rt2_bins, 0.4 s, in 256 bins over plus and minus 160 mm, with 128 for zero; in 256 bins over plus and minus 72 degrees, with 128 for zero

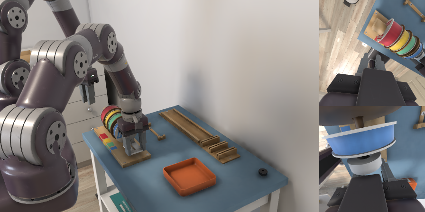R 399 135 50, 0 -1 -100, 100 0 0, 47. L 318 358 178, 0 0 -100, 36 -93 0, 23. Base. Camera 30 -762 681, 42 80 -44, 87 -49 -5

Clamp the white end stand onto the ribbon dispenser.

0 128 130 114 128 128 128 154 128 128 128 128 128 128 192 128 128 128
